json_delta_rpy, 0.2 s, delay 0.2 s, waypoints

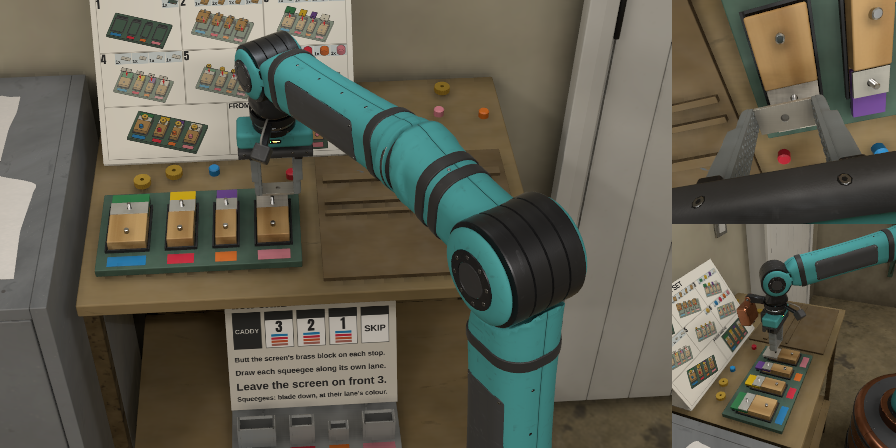R 648 100 66, 0 0 -100, 31 95 0, 48. Camera -591 485 1211, 68 -26 -69, -37 -93 -1

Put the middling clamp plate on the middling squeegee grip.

{"arm": {"position": {"x": -0.4, "y": 11.3, "z": -2.9}, "rotation": {"roll": 0.3, "pitch": 0.0, "yaw": -0.3}, "grip": 0.34}}
